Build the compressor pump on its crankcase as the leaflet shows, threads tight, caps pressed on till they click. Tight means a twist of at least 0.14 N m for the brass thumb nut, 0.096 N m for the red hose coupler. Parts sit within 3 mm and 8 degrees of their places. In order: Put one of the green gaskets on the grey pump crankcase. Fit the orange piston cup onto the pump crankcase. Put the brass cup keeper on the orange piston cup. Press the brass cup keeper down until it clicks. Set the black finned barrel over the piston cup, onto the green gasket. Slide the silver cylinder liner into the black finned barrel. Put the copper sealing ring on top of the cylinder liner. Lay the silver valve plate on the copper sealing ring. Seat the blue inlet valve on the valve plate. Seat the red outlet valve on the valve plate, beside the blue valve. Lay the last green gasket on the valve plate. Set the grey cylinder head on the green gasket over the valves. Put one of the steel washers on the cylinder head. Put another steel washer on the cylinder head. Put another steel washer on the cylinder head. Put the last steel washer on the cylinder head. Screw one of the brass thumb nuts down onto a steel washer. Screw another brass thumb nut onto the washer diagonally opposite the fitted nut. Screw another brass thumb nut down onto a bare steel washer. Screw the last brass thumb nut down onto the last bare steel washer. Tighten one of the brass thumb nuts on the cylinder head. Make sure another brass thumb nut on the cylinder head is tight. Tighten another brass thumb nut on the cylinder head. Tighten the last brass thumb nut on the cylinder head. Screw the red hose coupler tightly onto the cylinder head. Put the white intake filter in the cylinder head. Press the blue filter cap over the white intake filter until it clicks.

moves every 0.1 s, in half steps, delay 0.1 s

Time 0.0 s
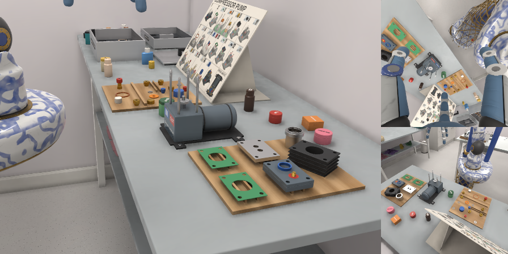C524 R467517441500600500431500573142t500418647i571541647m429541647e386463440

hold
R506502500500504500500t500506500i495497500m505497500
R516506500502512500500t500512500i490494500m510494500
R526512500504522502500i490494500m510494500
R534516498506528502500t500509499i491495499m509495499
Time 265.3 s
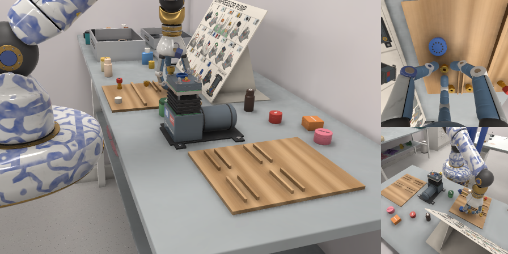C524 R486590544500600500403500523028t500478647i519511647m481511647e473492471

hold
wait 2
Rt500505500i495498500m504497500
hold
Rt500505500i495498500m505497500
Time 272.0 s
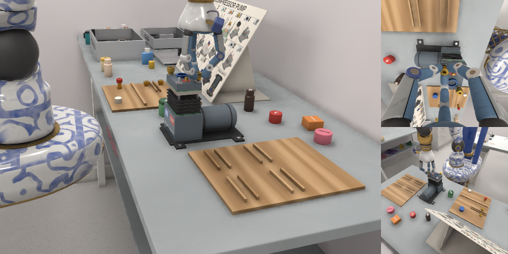C524 R506557463500600499401500514012t500487646i512507646m487507646e443464422

R500502500502542499500
R498500501502574499500
R498500501500598500500
R500502500500608500500
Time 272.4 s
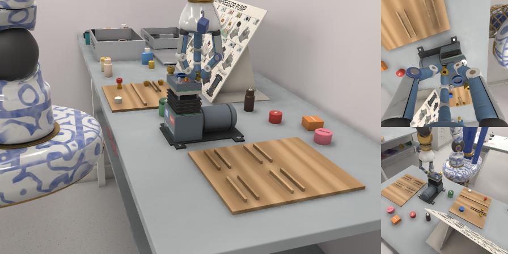C524 R506557463500600499410500544012t500487646i512507646m488508646e441463425

R500500500499612498500
R498500501499612498500t499509496i486494493m513491493
R498502501502610499500
R500500500502610499500
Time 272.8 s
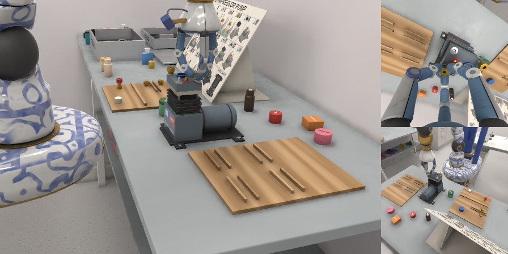C524 R506557463500600499473501596012t500487646i512507646m488508646e439462430

R501500502500610500500
R501500502500610500500
R501500502499610498500
R501502502499612498500
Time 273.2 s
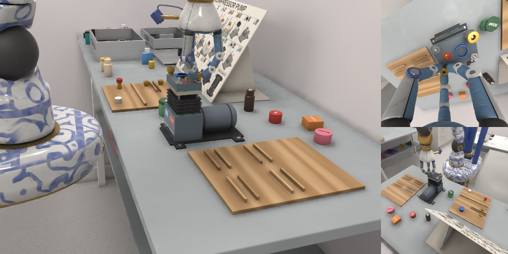C524 R506557463499600499555501584012t500486646i511507646m487507646e438461433

R502502499502612499500e501500502
R502500499502610499500
R502500499501610497500
R500502500499610498500
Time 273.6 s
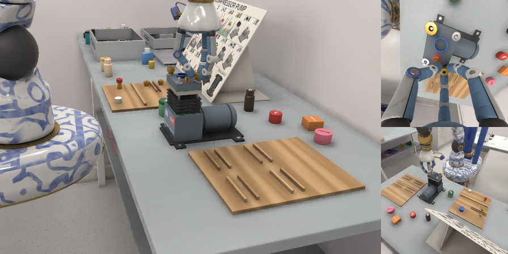C524 R506557463500600499600500503012t500486646i511507646m487507646e438461434

R500500500500610500500
R502500499502612499500
R502500499501612497500
R502500499499610498500
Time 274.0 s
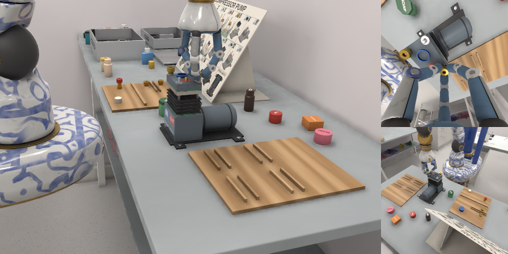C524 R506557463500600499568500427012t500486646i511507646m487507646e437461436

R502500499502610499500
R499500498502610499500
R499500498499610498500
R500502500499610498500t499509495i487495493m515492491
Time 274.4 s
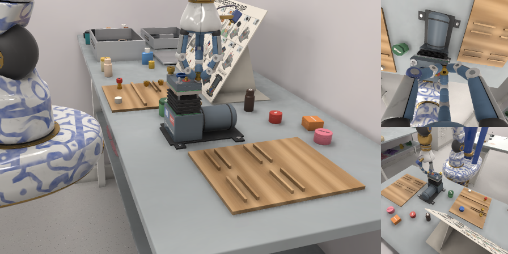C524 R506557463500600499490499400012t500486646i511507646m487507646e437461437

R500500500502604499500
R500500500500564500500
R500500500500522500500
hold
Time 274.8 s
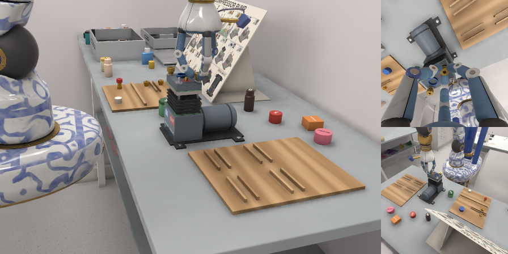C524 R506557463500600499436499423012t500487646i512507646m487507646e436461438

hold
R500500500500492500500t500504498i493497496m507496496
R498498501500486500500t500501500i499500500m501500500
R498496501500482500500t500499500i501500500m499501500
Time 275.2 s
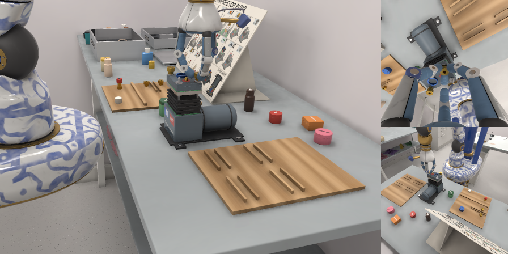C524 R506557463500600499438499421013t500486646i512507646m487507646e436461438

R498496501500474500500t500499500i501501500m499501500
R498496501498438501500t500498499i502501499m498501499e502500490
R500498500498402501500t500498499
R501500497500386500500i501500499m498501500
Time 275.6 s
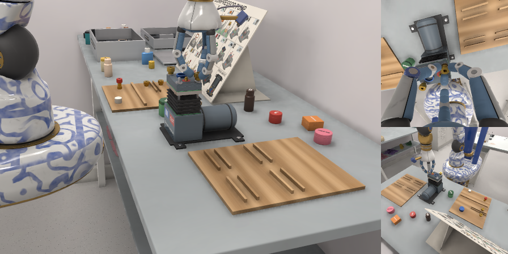C524 R506556463500600499471499404017t500484646i514509647m485508646e436461437

R500500500501384502500t500499500i502501500
R500500500499384503500t500499501
R500500500500384500500t500499501
R500500500500384500500t500499501
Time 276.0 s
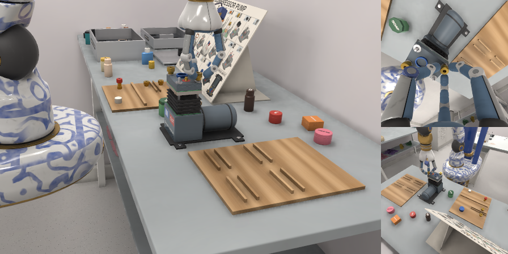C524 R506556463500600499547499411020t500482646i516509646m484509646e437461436

R500498500498382501500
R502500499499382503500t500499500
R500500500499384503500
R500500500501384502500
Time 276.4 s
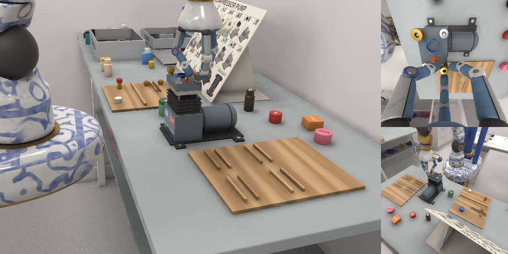C524 R506556463500600499600500493021t500481647i516510646m484509646e437461436

R500500500501384502500e505500487
R500500500500384500500
R499500498498384501500
R498500501498384501500
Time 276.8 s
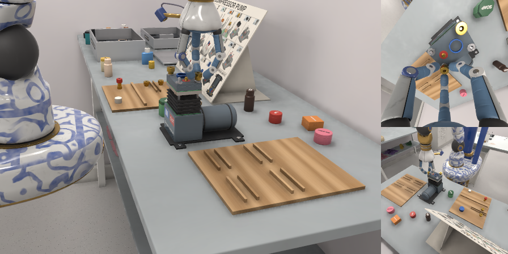C524 R506556463500600499576500565022t500481646i516510646m484509646e438461433

R501500502501382502500
R500500500501382502500e508504483
R499500498498384501500
R499500498498384501500
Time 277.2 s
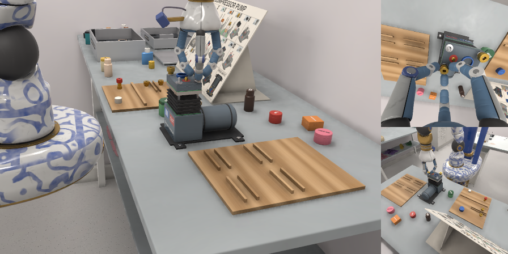C524 R506557463500600499485501599022t500481646i516510646m484509646e439461431

R500500500500384500500
R500500500501384502500e509506476
R500500500498384501500
R500500500500384500500
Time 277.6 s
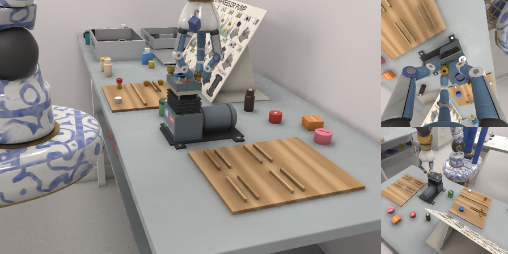C524 R506557463500600499420500560022t500481646i516510646m484509646e440462427

R498500501501392502500e516510467
R500498500500434500500
R502500499500478500500
hold
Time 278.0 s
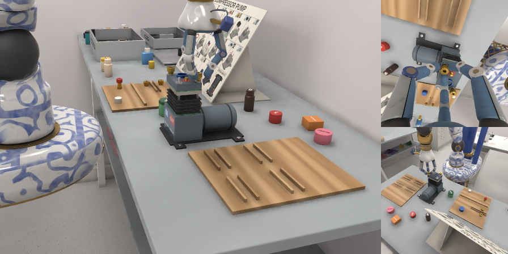C524 R506556463500600499401500489022t500481646i516510646m484509646e442464421

hold
R499498498500504500500t500502500i498499500m502499500
R500498500500510500500t500505500i496498500m504498500
R500500500500518500500
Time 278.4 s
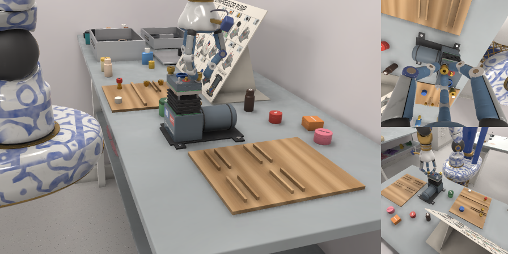C524 R506556463500600499400500491020t500481646i516509646m484509646e443464421

R502500499500530500500t500505500i496498500m504498500
R500500500500564500500i501500500m500501500
R500500500499598498500t500504498i494496497m506496497
R500500500499614498500t500508495i488493493m512491493
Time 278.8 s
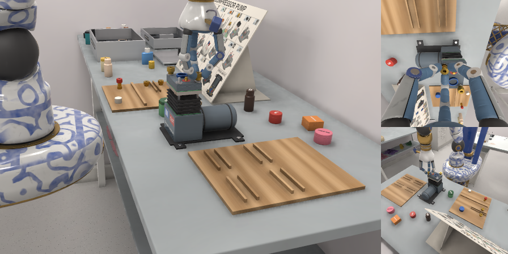C524 R506556463500600499404500529015t500485647i514508647m487509647e442463424

R500500500502616499500t500512493i483491490m516488490
R499498498502616499500
R499498498499616498500m513489491
R500498500499616498500
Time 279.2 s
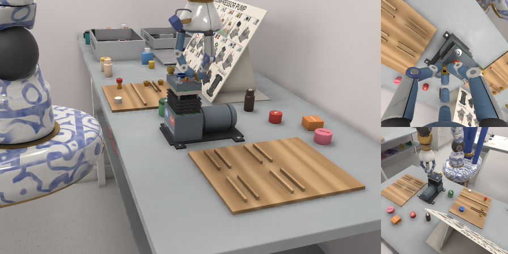C524 R506557463500600499463500593012t500486646i512507646m489508646e439462430

R502498499500616500500
R501498497502618499500
R499498498501618497500
R499498498499616498500
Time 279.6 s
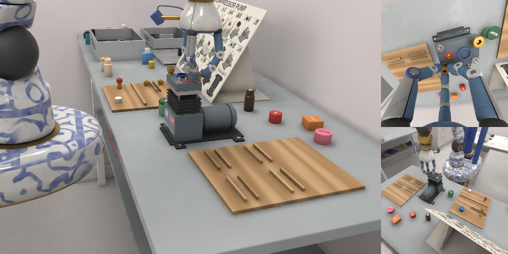C524 R506557463500600499550501587012t500486646i512507646m489508646e438461433

R499498498500616500500
R499498498502616499500
R499498498502616499500
R500498500500616500500
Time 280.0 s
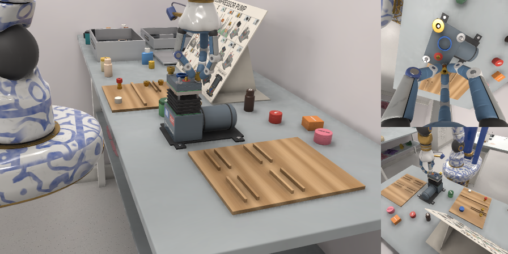C524 R506557463500600499596500527012t500486646i512507646m489508646e437461435

R500498500500616500500i485492491m513488491
R500498500501616497500e497498499
R500498500501616497500
R499498498500618500500
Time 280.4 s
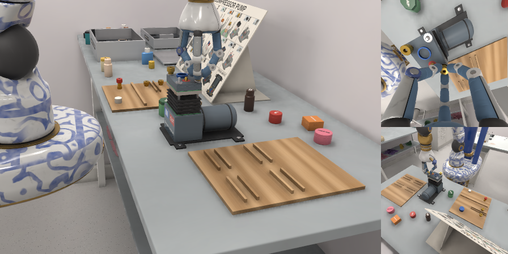C524 R506557463500600499574500433012t500486646i512507646m488507646e437461436

R500498500500618500500
R500498500499616498500
R500498500501616497500i486493492
R500498500501616497500
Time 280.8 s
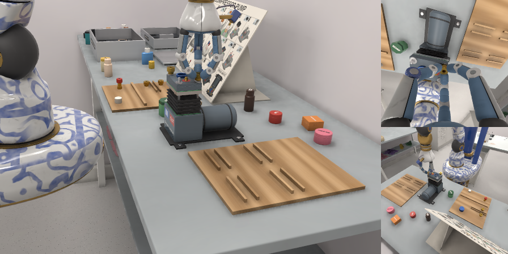C524 R506557463500600499494499400012t500486646i511507646m488507646e437461437

R500498500500608500500
R500498500500568500500
hold
Ri487492492
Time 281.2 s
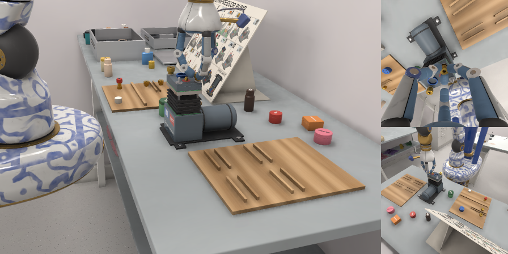C524 R506557462500600499437499423012t500486646i511508646m488507646e436460438

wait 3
R501496502
hold
hold
R502496499500494500500t500509496i491493495m510491493
R502496499500488500500t500503499i497498498m504497498
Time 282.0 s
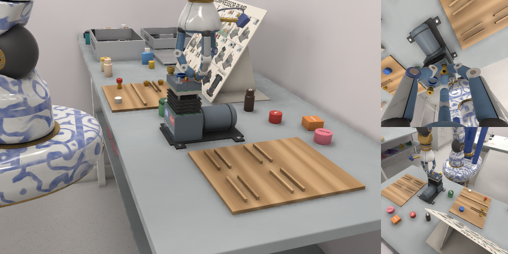C524 R506557463500600499436499423012t500486646i511508646m488507646e436460438

R501496502500484500500t500499500i501500500m500501500
R501496502500474500500t500499500i501501500m500501500
R500498500500438500500t500498500i501500500m499501500
R499498498500402500500t500498499i501500499m499501499
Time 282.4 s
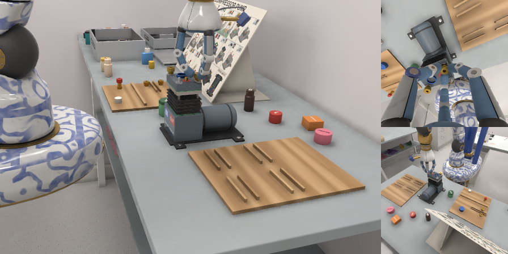C524 R506557463500600499444499417015t500485646i512509646m486508647e436460438

R499500498498386501500i501500499
R500500500498382501500t500499500
R500500500501384502500i502501500m499501500e504502489
R500500500501384502500t500499501i502501501
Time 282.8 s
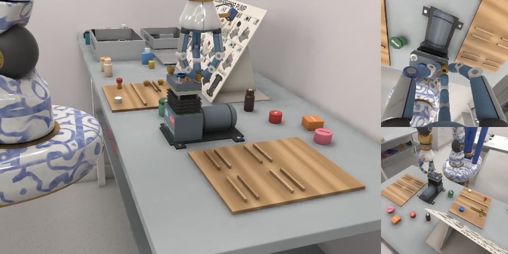C524 R506556463500600499526499404018t500483646i514509645m485509646e436460437

R500500500498384501500i502500501m499501501
R501500502498384501500t500499500i502500501
R500500500501384502500t500499500
R499500498501382502500m499500500
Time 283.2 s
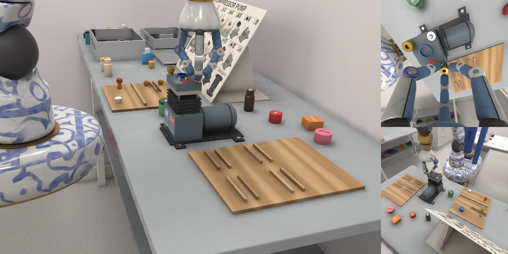C524 R506556463500600499587499450021t500482646i515510646m484509646e437461436

R499500498498384501500
R500500500498384501500e506502489
R500500500499384503500
R500500500501384502500
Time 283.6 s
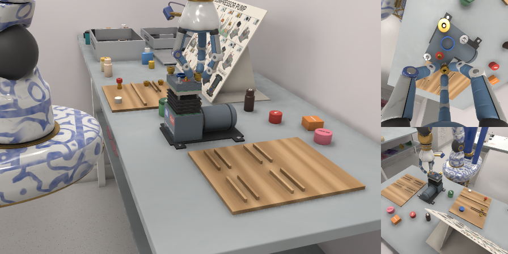C524 R506556463500600499588500547022t500481646i516509646m483510647e437461434

R501498502500384500500
R500498500498382501500
R499500498498384501500
R500500500499384503500e507504481
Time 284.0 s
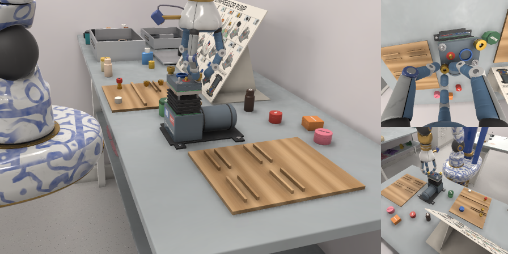C524 R506556463500600499530501595022t500481646i516509646m483510647e438461432

R500500500499384503500
R500500500501384502500
R498500501500384500500
R500500500500384500500e509504476
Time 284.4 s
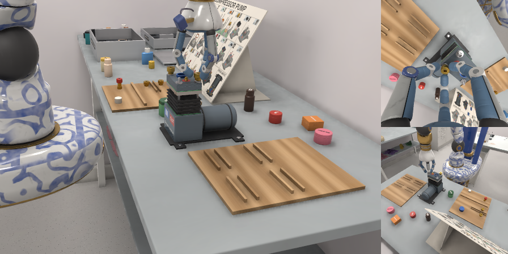C524 R506556463499600499444501583022t500481646i516509646m483510647e440462429

R500500500501384502500
R501500497500392500500
R500500500500432500500
hold
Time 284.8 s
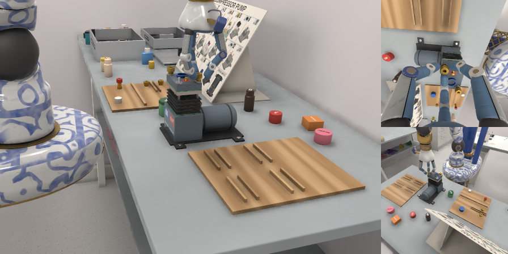C524 R506556463500600499400500509022t500481646i516509646m483510647e442463423

hold
hold
hold
hold
hold
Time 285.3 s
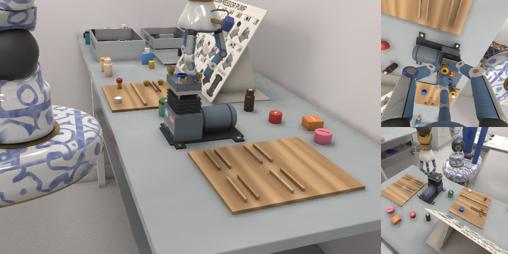C524 R506556463500600499401500490022t500481646i516509646m483510647e442464422

R499502498
hold
R500500500
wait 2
R500500500500502500500t500505500i496498500m505498500
